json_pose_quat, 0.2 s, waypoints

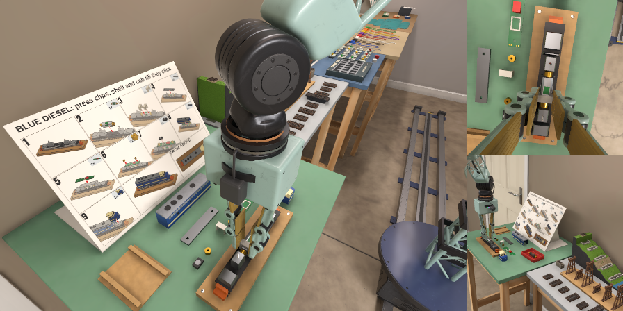R 769 -610 69, 0 1 -100, 0 100 1, 24. Camera 1024 -483 505, -66 -42 -62, -54 84 1
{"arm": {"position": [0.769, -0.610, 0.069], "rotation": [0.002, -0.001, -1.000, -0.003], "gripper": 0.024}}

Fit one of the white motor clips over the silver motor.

{"arm": {"position": [0.769, -0.609, 0.064], "rotation": [0.000, -0.001, -1.000, 0.000], "gripper": 0.016}}
